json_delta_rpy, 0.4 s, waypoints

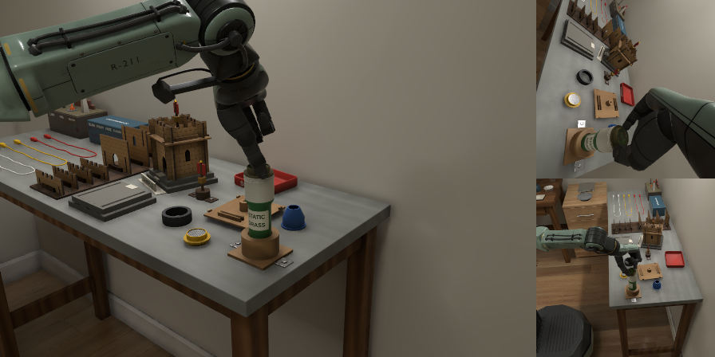R 599 -136 165, 25 -23 -94, 67 74 0, 19, tips 19 29 148, 20 82 150, 8 53 86, -13 48 76. Base. Camera 34 -608 405, 74 58 -34, 62 -79 -1

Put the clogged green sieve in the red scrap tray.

{"arm": {"position": {"x": 23.2, "y": 31.0, "z": 15.8}, "rotation": {"roll": 0.0, "pitch": -0.1, "yaw": 0.5}, "grip": 0.03, "thumb": {"thumb_x": 0.3, "thumb_y": 3.6, "thumb_z": -1.0}, "index": {"index_x": 0.3, "index_y": -3.5, "index_z": -0.9}, "middle": {"middle_x": -0.2, "middle_y": 0.1, "middle_z": -6.3}, "ring": {"ring_x": 0.0, "ring_y": 1.0, "ring_z": -5.0}}, "base": {"forward": -0.1, "left": 0.0, "turn_left": 0.0}}
